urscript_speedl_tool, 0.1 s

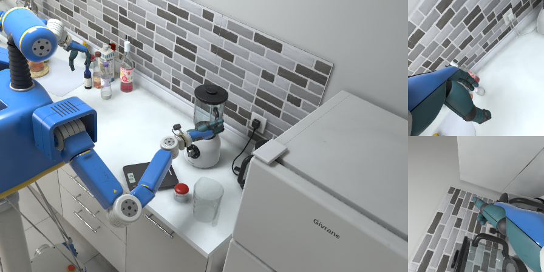R 141 940 1379, 24 -40 88, 97 19 -17, 0, tips 64 96 80, 23 81 105, 5 84 111. L -458 978 1725, 0 100 -1, -66 0 -75, 63, tips 15 -7 124, 21 -86 126, 4 -86 125. Base. Camera 1292, 7 60 79, 99 -12 0

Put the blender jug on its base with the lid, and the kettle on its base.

speedl(in_tool([0.039, -0.059, -0.032, 0.00, 0.00, 0.00]), a=5) # right
rq_move(255) # right
set_thumb([0.000, 0.000, 0.000]) # right
set_index([0.000, 0.000, 0.000]) # right
set_middle([0.000, 0.000, 0.000]) # right
speedl(in_tool([0.000, 0.000, 0.000, 0.00, 0.00, 0.00]), a=5) # left
rq_move(88) # left
set_thumb([0.000, 0.000, 0.000]) # left
set_index([0.000, 0.000, 0.000]) # left
set_middle([0.000, 0.000, 0.000]) # left
set_base([0.000, 0.000, 0.00])
